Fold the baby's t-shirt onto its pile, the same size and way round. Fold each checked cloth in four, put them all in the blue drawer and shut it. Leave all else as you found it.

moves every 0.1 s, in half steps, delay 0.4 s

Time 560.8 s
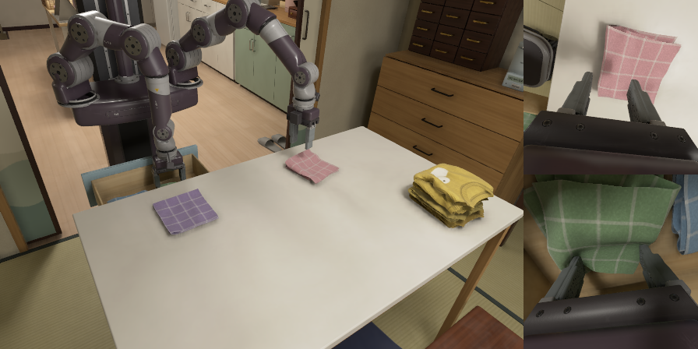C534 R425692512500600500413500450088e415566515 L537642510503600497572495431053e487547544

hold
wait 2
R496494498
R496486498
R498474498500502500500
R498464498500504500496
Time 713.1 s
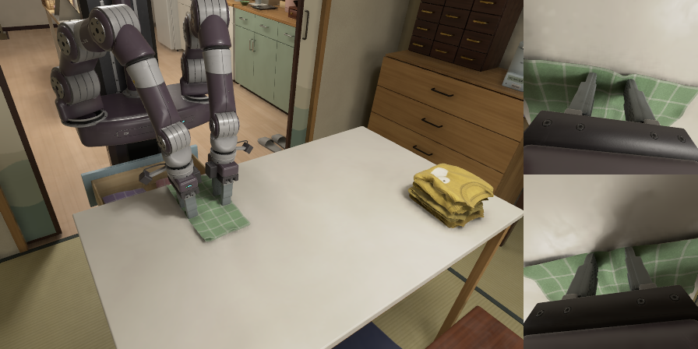C534 R456659440508600504447501585042e419545461 L476659455494600496553500415042e469542491

R498504502502500500493 L500504502500500500494
hold
hold
hold
R498504504500500500493 L498504502498500500492
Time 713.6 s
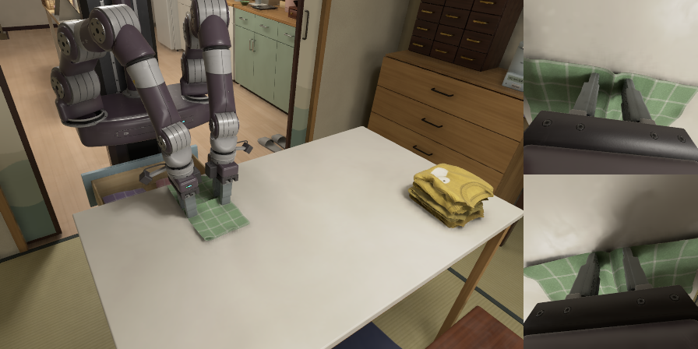C534 R456659440508600504447500585030e419545461 L476659455494600497553500415030e469542491

hold
hold
hold
R498504502502500502493 L498504502500500502494
hold
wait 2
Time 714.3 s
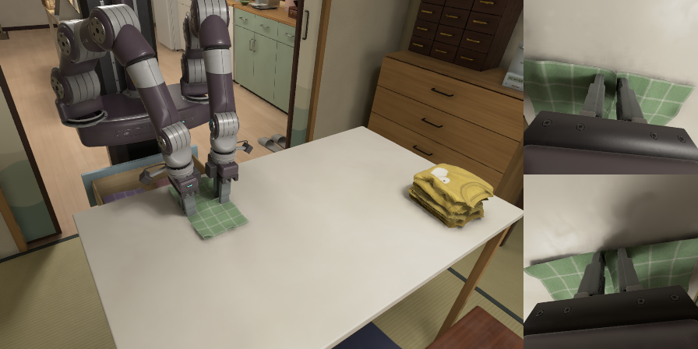C534 R456659440508600504447501585023e419545462 L476659455494600496553500415022e469542491

R498504504500500500494 L500504500500500500493
hold
hold
R496504502
R496504502502500500496 L498504502500502500497
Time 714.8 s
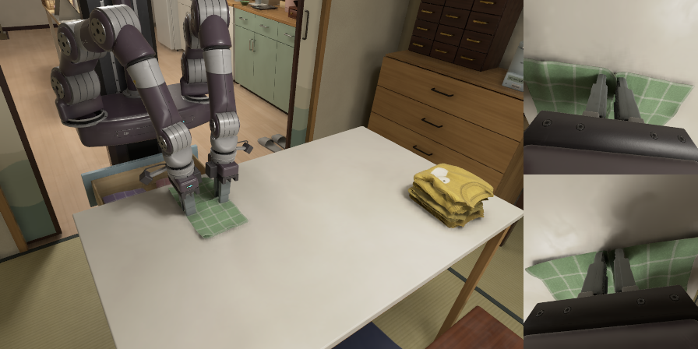C534 R456659440507600504447500585016e420545461 L476659455494600496553500415016e469542491

L498504502500502500497
L498504502500500500500
hold
hold
hold
